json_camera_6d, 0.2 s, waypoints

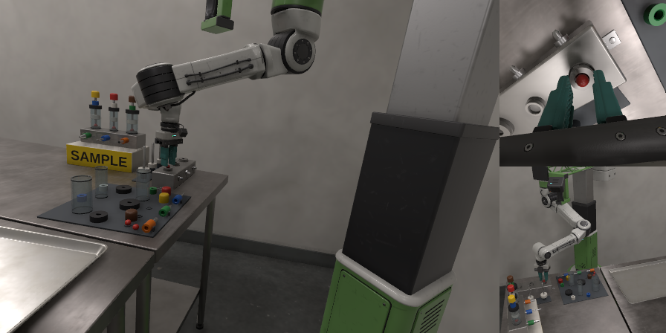R -315 -17 1056, -12 96 25, -53 15 -84, 27. Base. Camera 373, 12 -96 -24
{"arm": {"position": [-0.315, -0.017, 1.056], "rotation": [0.842, 0.231, -0.487, -0.526, 0.152, -0.837], "gripper": 0.027}, "base": [0.000, 0.000, 0.000]}

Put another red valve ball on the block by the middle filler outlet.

{"arm": {"position": [-0.313, -0.036, 1.038], "rotation": [0.838, 0.227, -0.496, -0.532, 0.143, -0.835], "gripper": 0.027}, "base": [0.000, 0.000, 0.000]}
